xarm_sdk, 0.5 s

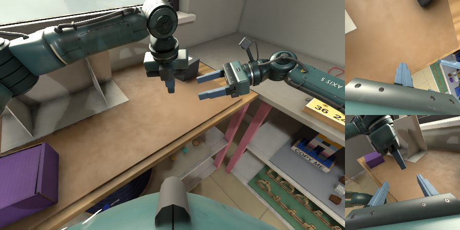R 497 -88 150, 5 93 -36, 100 -6 -2, 75. L 508 5 137, 20 -11 -97, -5 -99 10, 0. Base. Head 0 46. Camera 110 0 426, 70 0 -72, 0 -100 0
right.set_servo_cartesian([496.8, -87.7, 150.3, -176.8, -69.1, 83.6])
right.set_gripper_position(579)
left.set_servo_cartesian([508.1, 5.4, 136.9, 174.3, -11.6, -1.5])
left.set_gripper_position(0)
base.move(0.0, 0.0, 0.0)
head.move(0.1, 45.7)

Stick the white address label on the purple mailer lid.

right.set_servo_cartesian([496.7, -87.6, 150.2, -176.8, -69.1, 83.6])
left.set_servo_cartesian([508.1, 5.5, 136.8, 174.3, -11.7, -1.5])
base.move(42.2, -56.0, -8.3)
head.move(0.3, 45.6)
